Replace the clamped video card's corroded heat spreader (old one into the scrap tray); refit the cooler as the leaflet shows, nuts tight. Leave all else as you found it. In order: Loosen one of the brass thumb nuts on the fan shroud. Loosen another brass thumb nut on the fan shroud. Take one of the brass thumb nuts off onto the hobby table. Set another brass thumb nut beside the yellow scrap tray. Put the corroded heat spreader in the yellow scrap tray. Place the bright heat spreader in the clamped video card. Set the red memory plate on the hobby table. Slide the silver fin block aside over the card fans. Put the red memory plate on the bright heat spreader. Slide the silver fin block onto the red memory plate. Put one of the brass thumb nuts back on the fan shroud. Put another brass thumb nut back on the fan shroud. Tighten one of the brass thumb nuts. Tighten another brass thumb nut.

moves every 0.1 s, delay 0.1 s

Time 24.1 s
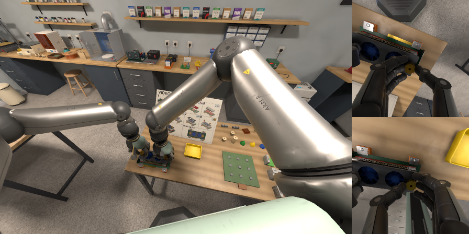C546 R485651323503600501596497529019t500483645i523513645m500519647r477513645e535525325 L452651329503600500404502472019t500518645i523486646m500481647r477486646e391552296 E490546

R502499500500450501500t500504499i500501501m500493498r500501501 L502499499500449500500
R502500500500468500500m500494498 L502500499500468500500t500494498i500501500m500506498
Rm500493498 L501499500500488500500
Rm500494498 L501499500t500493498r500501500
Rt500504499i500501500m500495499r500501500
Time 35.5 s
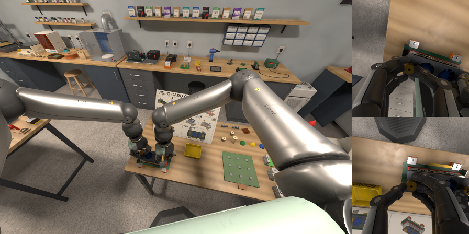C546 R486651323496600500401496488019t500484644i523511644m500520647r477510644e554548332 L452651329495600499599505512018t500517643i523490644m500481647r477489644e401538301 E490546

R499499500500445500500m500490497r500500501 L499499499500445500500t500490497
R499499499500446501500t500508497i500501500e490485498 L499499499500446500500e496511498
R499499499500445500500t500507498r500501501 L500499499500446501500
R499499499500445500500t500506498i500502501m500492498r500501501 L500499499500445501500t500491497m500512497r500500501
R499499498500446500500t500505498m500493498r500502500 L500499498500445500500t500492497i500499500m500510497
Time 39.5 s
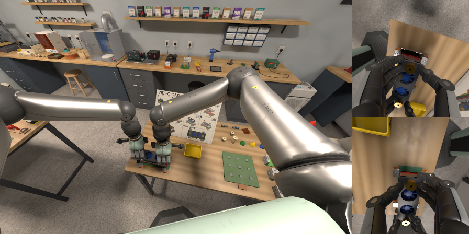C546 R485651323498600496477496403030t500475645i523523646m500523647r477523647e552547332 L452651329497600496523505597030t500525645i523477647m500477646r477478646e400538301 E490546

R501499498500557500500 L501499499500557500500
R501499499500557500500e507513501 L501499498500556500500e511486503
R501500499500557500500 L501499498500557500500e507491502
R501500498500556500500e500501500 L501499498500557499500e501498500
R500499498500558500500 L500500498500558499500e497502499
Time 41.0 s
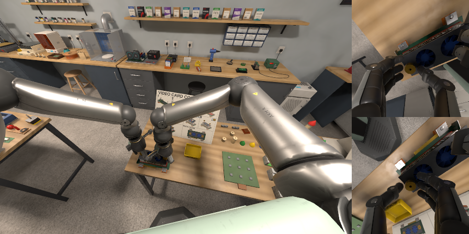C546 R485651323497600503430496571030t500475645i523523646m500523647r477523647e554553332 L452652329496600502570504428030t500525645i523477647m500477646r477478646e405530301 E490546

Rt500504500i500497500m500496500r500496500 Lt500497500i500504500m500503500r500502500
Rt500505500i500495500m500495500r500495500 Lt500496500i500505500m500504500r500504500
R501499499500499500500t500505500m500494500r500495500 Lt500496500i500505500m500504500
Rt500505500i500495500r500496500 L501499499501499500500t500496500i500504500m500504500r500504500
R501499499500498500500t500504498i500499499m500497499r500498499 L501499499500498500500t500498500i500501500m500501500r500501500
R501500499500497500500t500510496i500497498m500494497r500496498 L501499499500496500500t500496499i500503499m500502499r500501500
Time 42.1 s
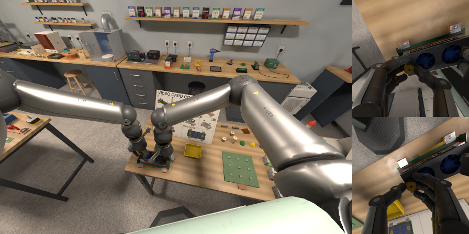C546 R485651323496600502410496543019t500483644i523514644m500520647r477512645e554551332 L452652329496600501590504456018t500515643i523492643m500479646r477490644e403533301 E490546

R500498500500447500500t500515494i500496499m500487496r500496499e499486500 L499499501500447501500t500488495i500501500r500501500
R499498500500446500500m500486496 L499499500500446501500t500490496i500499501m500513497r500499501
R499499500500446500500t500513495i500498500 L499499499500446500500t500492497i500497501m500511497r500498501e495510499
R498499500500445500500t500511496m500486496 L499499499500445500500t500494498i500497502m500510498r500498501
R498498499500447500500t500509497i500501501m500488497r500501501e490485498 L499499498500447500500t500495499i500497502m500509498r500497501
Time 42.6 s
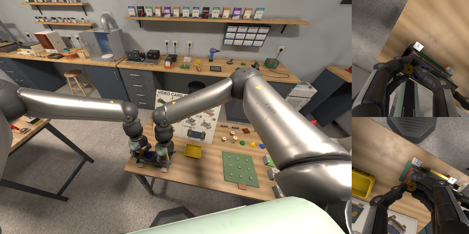C546 R486651323496600499410496456018t500484643i523509643m500520647r477508644e553545332 L452651329495600498590505543019t500516644i523493643m500479647r477491644e401538301 E490546

R499498499500446500500t500508497i500502501m500490497r500502501 L499499498500446500500t500496499i500497501m500508498r500497501
R499499499500447500500t500507497i500503501r500503501 L499499498500447500500t500497499m500507498r500497501
R499499498500446500500t500505498i500503501m500492498r500503501e484485496 L500500498500446500500t500497499i500497501m500506498r500497501
R499499498500445500500t500504499i500503501r500503501 L500500498500445500500t500498499
R500499498500445500500m500491498 L500499498500445500500r500498501
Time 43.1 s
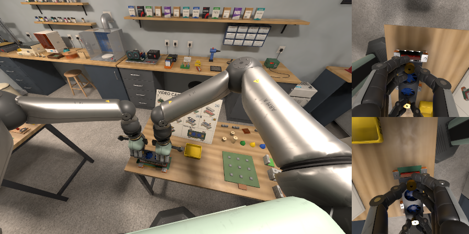C546 R485651323498600496489496401019t500483644i523511645m500520647r477511645e548537331 L452651329498600496512504599020t500518645i523489645m500480647r477487645e397545299 E490546

R500499499500445500500 L500499499500446500500t500497499e496510496
R500499499500447500500t500506498 L501499499500447501500t500495499
R500500499501447500500 L501500499500446500500t500494498i500501499m500506498r500501499
R501499499500446500500e485485491 L501500499500446500500
R501499499500445500500t500505499m500493498 L501499499500446500500e496504497
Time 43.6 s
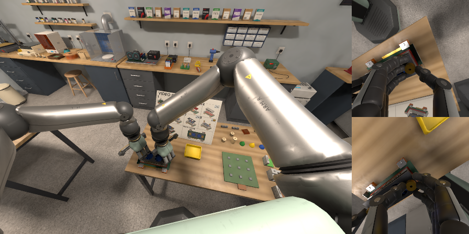C546 R485652323503600498585497447019t500482645i523513645m500519647r477512645e538529327 L452652329502600497416503554020t500518645i523488646m500481647r477486646e392554296 E490546

R501499499500447501500e494495496 L501499499500447500500e499495500
R502499499500447501500t500504499 L502499499500447500500t500493498i500501500m500507498r500501500
R502499499500446500500e500501500 L502499499500446500500m500508498
R502499499501447500500t500503499i500501501m500494498r500501501 L502499499500446500500t500492497m500508498e500499500
R502500499500460500500t500503499i500502501r500502501e500500500 L502499499500459500500e503493503
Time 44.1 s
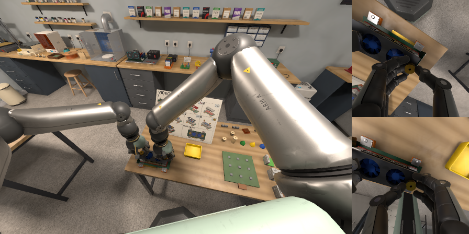C546 R485650323503600501593497536020t500482645i523513645m500519647r477512645e536525326 L452651329503600501406503466019t500518645i523489645m500481647r477487645e390554295 E490546

R502499500500480500500 L502499500500480500500t500493498
Rt500502499 Lt500494498m500507498
R501500500 Li500499500r500499500
Rt500504499 Lt500495498
R501499499500503500500t500502499m500498499 L501499500500503500500t500497499m500503499
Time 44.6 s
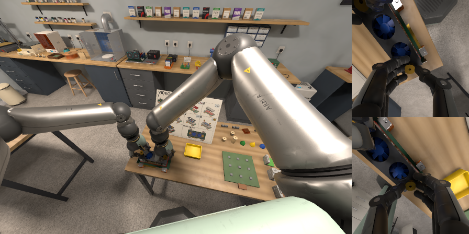C546 R485651323502600502574497567020t500481645i523515646m500519647r477514646e536524325 L452651329502600501426503433019t500518645i523489645m500481647r477487645e391552296 E490546

R501499500500507500500t500500501m500501500 L501499500500508500500t500499500i500501500m500501500r500501500
R501500500500516500500t500499500 L501499500500517500500t500501500i500501500m500499500r500501500
R501500500500528500500t500499500i500501500m500501500r500501500 L501499500501528500500i500499500m500499500r500499500
R501499499500539500500t500499500i500502500m500501500r500502500 L501499500501539500500t500501500i500498500m500498500r500498500e503492502
R501499499500549500500t500498500i500503500m500502500r500503500 L501499500500548500500t500501500i500497500r500497500
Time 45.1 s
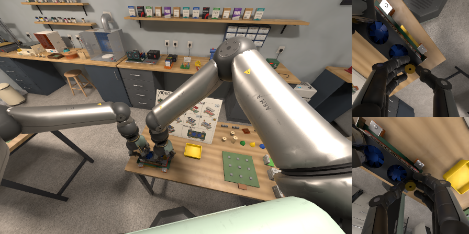C546 R485651323503600501588497547022t500479646i523515646m500520647r477514646e537527326 L452651329503600501411503454022t500520645i523490645m500480647r477487645e391551296 E490546

R501499500501554500500t500495500i500506500m500505500r500506500 L501499500500554501500t500505499i500494500m500495499r500494500
R501500500501555500500i500506500r500507500 L502500499500556500500t500506500i500491501m500496500r500493501e510488506
R501500499500555500500t500497499m500502499 L501499499500556500500t500504500i500491501m500498500r500494501
R501499499500556500500 L501499499500556500500r500495501
R501500499500557500500e512516504 L501499499500556500500i500496501m500501500
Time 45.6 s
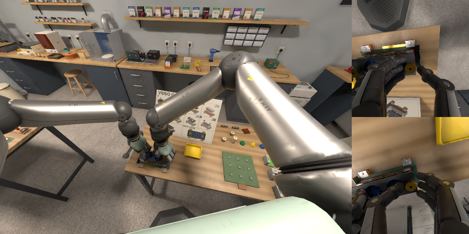C546 R485651323502600497582497443031t500475645i523522646m500524647r477522646e545538330 L452651329501600497418503558031t500525645i523480646m500476647r477480646e395544298 E490546

R501500499500556500500 L501499500500556500500
R501499499500557500500 L501499500500557500500e513487506
R501499499500556500500 L501499499500557500500
R502500499500555500500 L501499499501556500500
R502500498500556500500e510514502 L502500498500556500500e513487504
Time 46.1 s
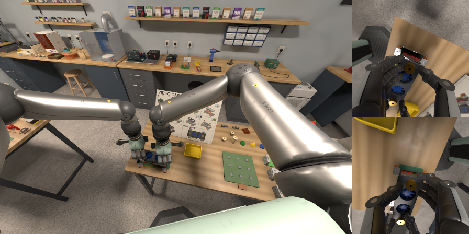C546 R485651324499600496490496401031t500475645i523522646m500523646r477522646e552546332 L452651329498600496511505599031t500525645i523477647m500477647r477477646e401537301 E490546

R501499498500555500500 L501499498500555500500
R500499499501556500500 L501498498500555500500e506495502
R501499498500557500500 L501499499500557500500
R500499498500556500500e503508500 L500500499500556500500e499500500
R501500498500557500500e499500500 L500499498500557500500e499503500
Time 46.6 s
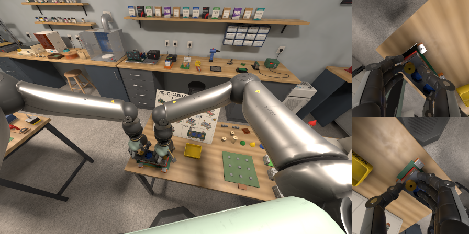C546 R486651323495600499409495459031t500475645i523522646m500523646r477522646e556552332 L452651329495600498592506540031t500525645i523477647m500477647r477477646e405533302 E490546

R500499498500556500500e498500500 L500499498500556500500e496503499
R500499499500555500500e496496500 L500499498500555499500e498502499
R500499498500556500500 L500500498500556500500
R500499498500543500500e497504500 L500499499500543500500
R501500498500521500500 L501499499500521500500
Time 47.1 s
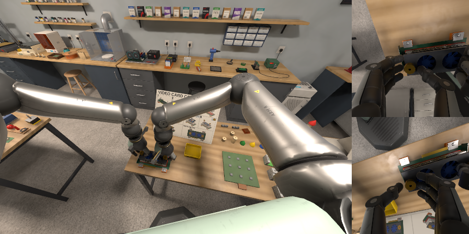C546 R485651323496600502419496558031t500475645i523522646m500523646r477522646e555552332 L452651329496600502581505441031t500525645i523477647m500477647r477477646e404531301 E490546

hold
hold
hold
Rt500503500i500497500m500497500r500498500 Lt500497500i500503500m500504500r500502500
Rt500504500i500496500m500496500r500496500 Lt500495500i500505500m500505500r500504500
R500499499500499500500t500504500 L501499499500499500500m500505500
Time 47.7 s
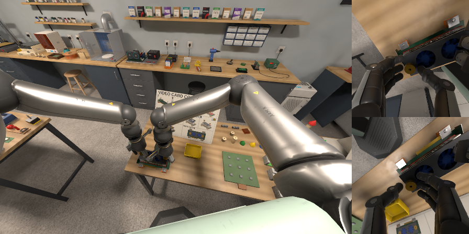C546 R485651323497600503425496566030t500475645i523522646m500523646r477522646e554552332 L452651329496600502574505433030t500525645i523478647m500477647r477478646e404531301 E490546

R500499499500498500500t500504500i500496500m500496500r500496500 L500499499500498500500t500495500i500505500m500505500r500504500
R501499499500497500500t500504500m500496500r500496500 L500499499500497500500t500499500i500501500m500501500r500501501
R501499499500495500500t500501500i500501500m500499500r500501500 L501499499500495500500t500497499i500501500m500503499r500501500
R501499499500488500500t500505498i500499499m500497499r500499499 L501499499500488500500t500492497i500503499m500505498r500502499
R501499500500479500500t500510496i500496499m500494498r500496499 L501499499500479500500t500488495i500505498m500508497r500505498
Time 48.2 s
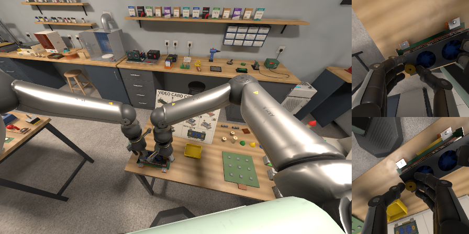C546 R485651323497600503420496560023t500480645i523518646m500520647r477518646e554552332 L452651329496600502579504439022t500520645i523483647m500480647r477482647e404532301 E490546

R501499500500466500500t500513495i500494498m500493497r500494498 L500499500500466500500i500505498
R501499500500455500500e500490500 L500499500501454500500t500489496i500505499m500510497r500505499
R500499500500447500500t500511496i500495499m500491497r500496499 L500499500500447500500t500489496m500512496
R499499500500443500500m500490497e495485499 L500499500500443500500i500503499e497512501
R498499500500442500500m500489497r500498500 L499499500500442500500t500488496m500513496r500502499
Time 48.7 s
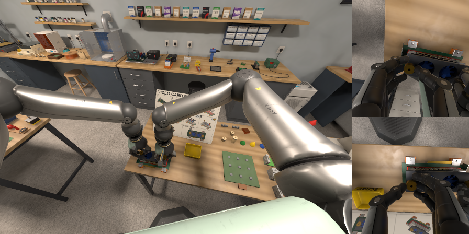C546 R486650323496600500401496487019t500484643i523511644m500520646r477512644e553545332 L452650329495600499599505512020t500517644i523489645m500480647r477488645e401537301 E490546

R499499499500442500500 L499499499500442500500t500489496
R499499499500442500500t500510496m500489497r500499500e491485498 L500499498500442500500r500501500
R499499499500442500500r500499500 L500499499500442501500t500490497m500512497r500500501
R499499499500441500500t500510497 L499499498500442500500i500500501e496511498
R499499498500443500500 L499499498500443500500t500491497i500499501r500499500
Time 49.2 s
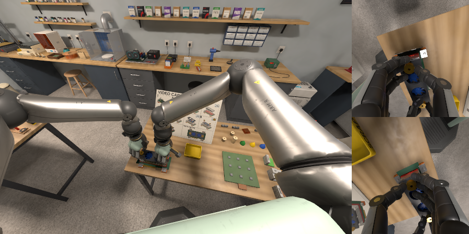C546 R485651324498600497465496406019t500484643i523510644m500520646r477510644e548538331 L452651329497600496535504593020t500517644i523490644m500479647r477489645e397545299 E490546

R500499498500442500500e484483495 L500499498500442500500t500492497m500510497r500499500
R500499498500442500500t500509497 L500499498500442500500t500494498i500498501m500509498r500498501
R500499498500441500500t500508497m500489497 L500499498500441500500t500495499i500497501m500508498r500497501
R501499498500442500500t500506498i500501501m500490498r500501501e483484492 L501500498500442500500t500496499
R501499498500442500500m500491498r500502501 L501500498500442500500t500497499m500507498r500498500e495506498
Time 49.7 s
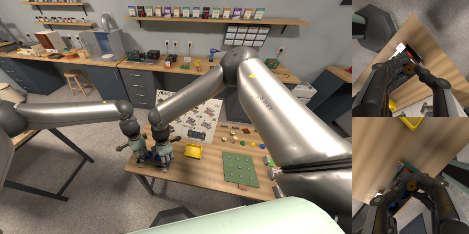C546 R485651323501600497568497426019t500484644i523510644m500520647r477510644e540529327 L452651329501600497433503574021t500518645i523488645m500479648r477487646e393552297 E490546

R501499498500443500500t500505499i500502501e490490495 L501499498500443500500t500497499i500498500r500498500e498497499
R502499499500442500500t500504499m500492498r500502501 L501499499500442500500t500497499m500506498
R502499499500443500500t500502500i500502501m500493498e496498498 L502498499500443500500m500507497e497506498
R502498499500442500500r500502500e499498499 L502497499500442500500t500494498i500501500m500508497r500501500e500497500
R502497499500446500500t500502499i500502500m500495498r500502500e500497499 L502496499500446500500t500493497m500509497
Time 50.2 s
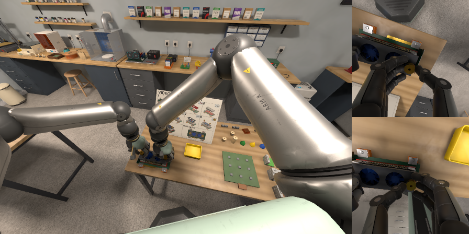C546 R485650323503600500599497515019t500482645i523512645m500520647r477512646e536525325 L452651329503600500401503487021t500519645i523486646m500480647r477484646e391552296 E490546

R501495500500467500500t500501499i500502500r500502500e503499501 L502495499500467500500t500491496i500502499r500502499
R501495499500489500500m500496499r500502501e506503503 L501495499500488500500m500509497
R501496499t500503499m500495499 L501496500t500492497i500502499m500510497r500502499
Rt500507498i500499500m500494498r500499500 Lt500491497i500502500m500512497r500502500
Rt500509497i500497499m500492497r500497499 Lt500490497i500502500m500513496r500503500
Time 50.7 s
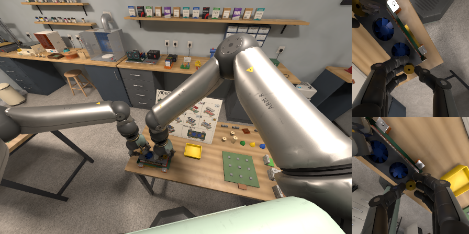C546 R485649323503600502579497562020t500481645i523514646m500519647r477515646e537524325 L452649329502600502421503439020t500517644i523488645m500479647r477487645e390552295 E490546

Li500502500m500514496
Rt500506498 L501498499t500492498i500501500m500514496r500501500
R502494499t500505499i500500501m500493498 L501494500t500495498i500499500m500510497r500498500e502493501
R504489499500503501500t500504499r500501500 L501490503500502500500t500499500i500496501m500508498r500496501e503485502
R514490497500514501500t500503499 L502491514500509500500t500501500r500495501e509483506
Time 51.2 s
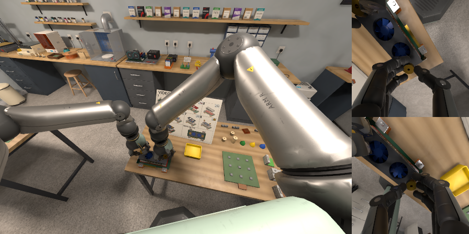C546 R485647323503600502579497561019t500483645i523512645m500520647r477512645e539523325 L452647329502600502421503439020t500516644i523490645m500479648r477488645e391548296 E490546

R526495494500527500500i500501500m500494498 L503494526500515501500e517489511
R536498493500538500500t500501500i500502500r500502501 L504497537500520500500t500498500i500498501m500508498r500498501e523493514
R541501492500543500500m500495499 L504502539500522500500t500497499
R540509492500541500500 L503511535501520500500t500495498i500500501r500501500
R532520492500534499500m500494499 L502522526501515500500t500494498i500501500
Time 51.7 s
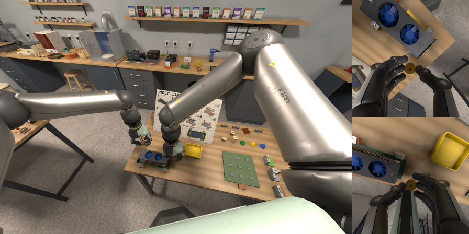C546 R501645320502600500600498505020t500482645i523514646m500519647r477514646e557525328 L453646346502600500406502467021t500520645i523486646m500481647r477484646e402545302 E490546

R518532494500520499500m500495499e517539510 L500533514500508500500t500493498m500507498
R505539497500507500500t500502499m500496499e511553510 L500538503e511527506
R500536499i500501500r500501500e504544506 L500534498501500500500i500501499m500508497e506527503
R500527499e496528502 L499526498
R500517499t500502499e498518501 L500516498t500496499m500507498
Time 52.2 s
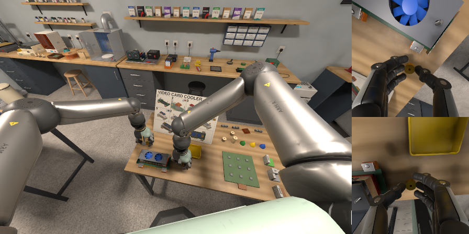C546 R508662318503600499598497480020t500481645i523514646m500519647r477514646e562544332 L453663351502600499403502477021t500518645i523487646m500480648r477485646e407555304 E490546

R500510498t500503499m500495498e501515501 L500509498t500498499i500498500m500506498r500499500
R500503499500500500500t500504499i500499500r500499500 L501502499i500498501m500507498
R501501499t500506498i500498499m500494498
Rr500498499
L500500499t500494499i500501500m500507498r500501500
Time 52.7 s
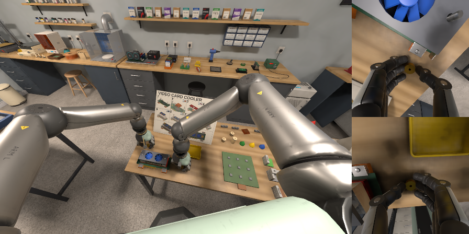C546 R508669319503600499598497480020t500481645i523514646m500519647r477515646e562551332 L453669351502600500403502477021t500519645i523486646m500480647r477484646e408559305 E490546

Rt500504499m500495499r500499500 Lt500495499m500506499
Rt500501500m500498500r500501501 Lt500499500m500502500
Rt500499500i500501500m500500499 Lt500501500i500499500m500500499r500499500
Rm500500499r500502500 Li500498500m500500499r500498500
R500499499t500499500i500502501m500501500r500502500 Lt500502500m500499500
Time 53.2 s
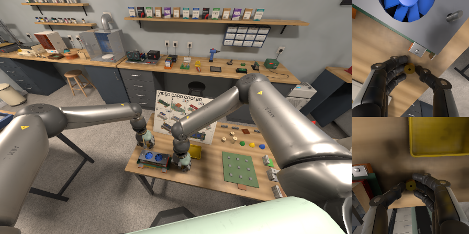C546 R508669319503600499598497480021t500481645i523513645m500520647r477514646e562551332 L453669351502600500403502477023t500519645i523486646m500479648r477484646e408559305 E490546

R500496499t500498500i500503500m500501500r500502500 L500497499t500502500i500497500m500499500r500497500
R500491499t500496500i500504500m500503500r500504500 L500492499t500505500i500496500m500497500r500496500
R500482499t500493500i500508500m500506500r500508500 L500483499t500508500i500491500m500495499r500493500
R500473499t500491500i500511501m500509500r500511500 L500475499t500510500i500488500m500492499r500490500
R500464499t500491500i500512501m500508500r500511500 L500467499t500511500i500487501m500491500r500488501
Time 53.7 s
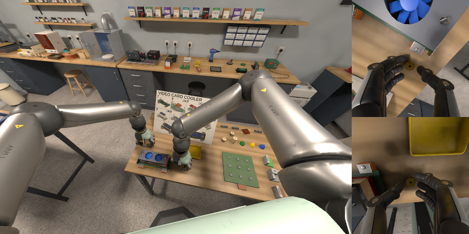C546 R508662319503600499598497480033t500475645i523521646m500526647r477522646e564546332 L453663351503600500403503477034t500526645i523477646m500474647r477477646e406555304 E490546

R501460499500504500500 L501463497500502500500t500512500i500487501m500489500r500487501
R504465498501520500500m500502500 L504462494500512500500t500512500i500487500m500489500r500487500
R507474498501537500500r500502500e516487496 L507467489500525501500t500513500i500487500m500488500r500487500e500473500
R509484497501546501500e517495497 L510480483501536501500t500512500i500488500m500489500r500488500e505477500
R510490497501549501500 L512492480501543501500
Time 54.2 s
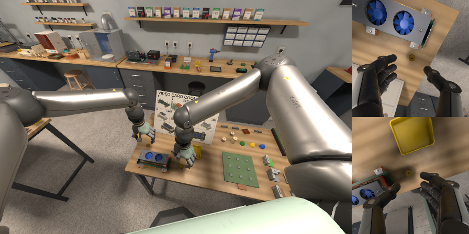C546 R510646318501600499578499437044t500469645i523529646m500530647r477529646e572536330 L456646347502600500401502512067t500542645i523459647m500458647r477458647e404543303 E490546

R510495497501549500500 L513500479501545501500
R510497498501549500500 L512502479501546501500
R509498498501547501500e514505497 L512502478500546501500
R508498497501545501500 L512502478500547501500
R506498497500534501500 L513502478501546501500e511489503
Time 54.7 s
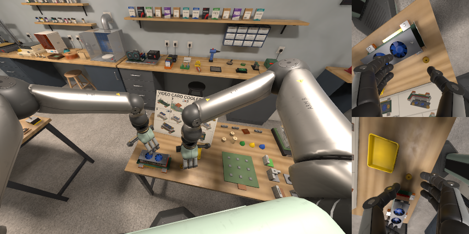C546 R515644317499600500500500400044t500469645i523529646m500530647r477530646e580539329 L462647336500600499445500583075t500547645i523455647m500454647r477454647e407537304 E490546

R504499498500521500500 L512502478501545501500e512489503
R502499499500511500500 L511502480500543501500e512490503
L510502482499538500500
L507501487500527500500
L505500491500517500500
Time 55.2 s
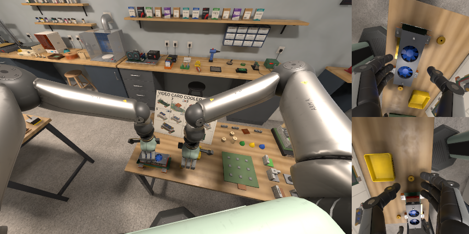C546 R516644317499600500479500402044t500469645i523529646m500530647r477530646e582540328 L467648327498600500514500599075t500547645i523454647m500454647r477454647e413533305 E490546

L502500495500508500500
hold
hold
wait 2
R500500498
L499499499
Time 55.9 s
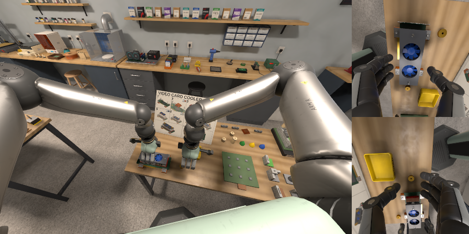C546 R516644317499600500480500402044t500469645i523529646m500530647r477530646e582540328 L468649326498600500521501598075t500547645i523454647m500454647r477454647e413532305 E490546

hold
L499499499
hold
hold
L500507499
L500515499
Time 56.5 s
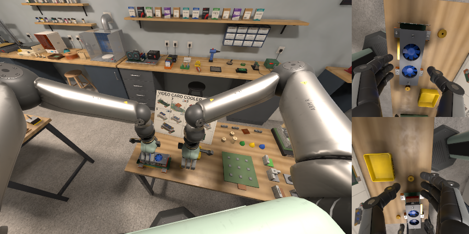C546 R516644317499600500480500402044t500469645i523529646m500530647r477530646e582540328 L468649326498600500521501598075t500547645i523454647m500454647r477454647e413532305 E490546

L500520499
L500521499500501501500
L500521498
R500499499 L500518498501500500500
L499516499
